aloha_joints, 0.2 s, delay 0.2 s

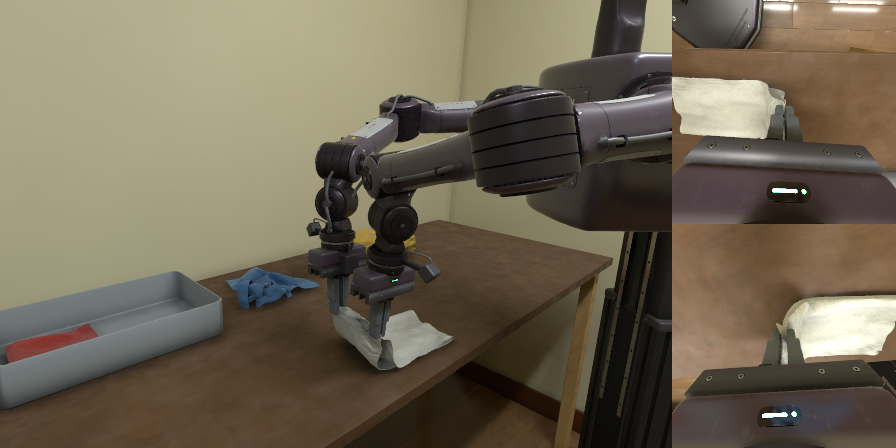R joints 89 13 -106 76 -71 6 25, 515 -18 899, -3 8 -100, -78 -62 -3, 8. L joints 85 28 -102 102 -73 -10 111, 446 68 895, 7 -5 -100, 79 62 3, 2. Torso joints 772. Base. Camera 539 782 1271, -2 -97 -25, -100 2 2
[1.491, 0.486, -1.784, 1.778, -1.271, -0.181, 1.939, 0.02, 1.548, 0.227, -1.844, 1.324, -1.231, 0.105, 0.440, 0.07, 0.772, 0.000, 0.000, 0.000]

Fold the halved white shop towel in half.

[1.634, 0.377, -1.871, 1.930, -1.263, -0.164, 2.189, 0.00, 1.579, 0.447, -1.797, 1.644, -1.229, 0.037, 0.530, 0.05, 0.774, 0.000, 0.000, 0.000]
